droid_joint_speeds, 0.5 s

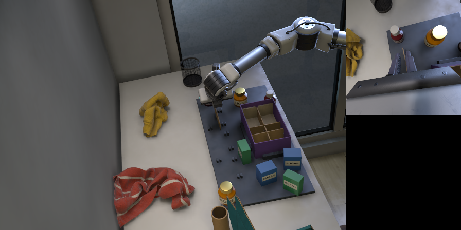R joints 55 98 -98 67 -111 103 116, 789 -364 91, -18 -56 -81, -95 31 0, 16. Torso joints 562. Base. Camera 1277 730 1094, -21 -73 -65, -90 41 -16

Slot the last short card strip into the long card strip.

[0.00, -0.07, -0.04, 0.01, -0.04, -0.07, 0.05, 1.00, 0.000, 0.000, 0.000, 0.000]
